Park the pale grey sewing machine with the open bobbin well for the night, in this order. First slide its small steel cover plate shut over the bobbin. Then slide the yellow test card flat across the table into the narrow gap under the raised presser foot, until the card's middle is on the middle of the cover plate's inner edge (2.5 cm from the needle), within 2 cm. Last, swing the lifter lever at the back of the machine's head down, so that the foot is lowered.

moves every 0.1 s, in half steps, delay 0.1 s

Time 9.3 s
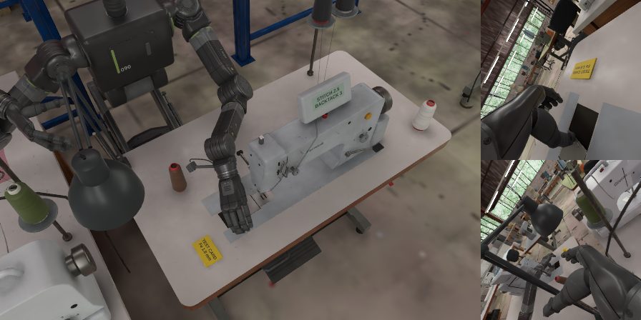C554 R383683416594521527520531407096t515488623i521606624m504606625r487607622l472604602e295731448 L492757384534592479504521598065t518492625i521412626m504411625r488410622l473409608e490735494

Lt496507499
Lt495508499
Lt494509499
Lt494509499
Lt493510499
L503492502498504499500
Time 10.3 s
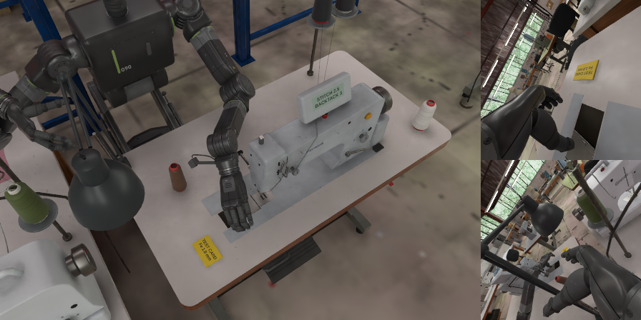C554 R384683416594522528520531407096t515488623i521606624m504606625r487607622l472604602e296731448 L491752383535591476513521597074t512500624i521411626m504411625r488410622l473409608e491731492

L460492477498540489500
L460498477500540490500t501498500
L460498477500540490500
L459500479499540487500
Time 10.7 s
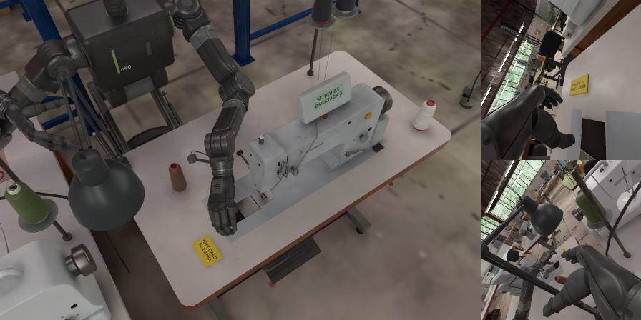C554 R384683416594521527520531407096t515488623i521606624m504606625r487607622l472604602e295731448 L483751378534588467540518590069t515495624i521411626m504411625r488410622l473409608e490728489

L461496479499540487500
L461498479498538489500
L460496477498538489500
L459504479498540489500
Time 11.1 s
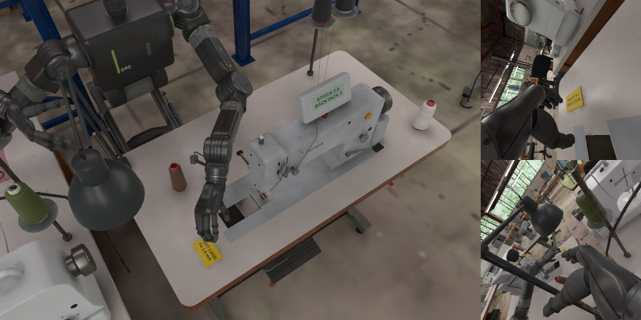C554 R384683416594521527520531407096t515488623i521606624m504606625r487607622l472604602e295731448 L475750373531585457564515575069t515495624i521411626m504411625r488410622l473409608e487724485

L459512479497540486500e475470473
L466526482498534489500e480472476
L481536489498522492500e482482483
L491536496499512497500e487496491
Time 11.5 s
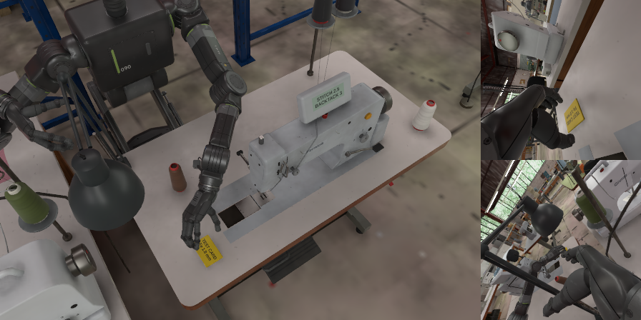C554 R384683416594521527520531407096t515488623i521606624m504606625r487607622l472604602e295731448 L467754368526582449582509557069t515495624i521411626m504411625r488410622l473409608e483719481

L497518501e492500497
Le497500498
hold
hold
